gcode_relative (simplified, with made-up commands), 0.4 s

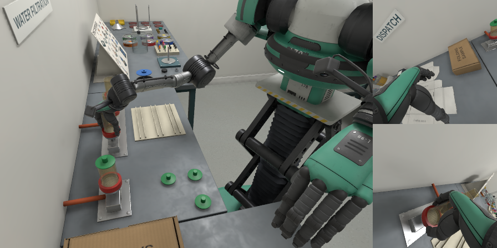R 557 -324 89, -7 -5 -100, 30 -95 3, 53, tips 13 13 124, 21 81 126, 4 81 125, -12 76 122, -27 77 109. L 440 270 287, 1 0 -100, -100 0 -1, 96, tips 15 12 123, 21 -106 124, 4 -106 125, -13 -107 122, -28 -104 102. Camera 714 330 585, -48 -64 -60, -82 57 3

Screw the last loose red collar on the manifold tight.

T1 G91 G1 X0.5 Y-0.9 Z-1.3 A0.2 B-0.2 C-25.3 S37.6
T1 M100 (thumb) 2.6 0.9 -0.2
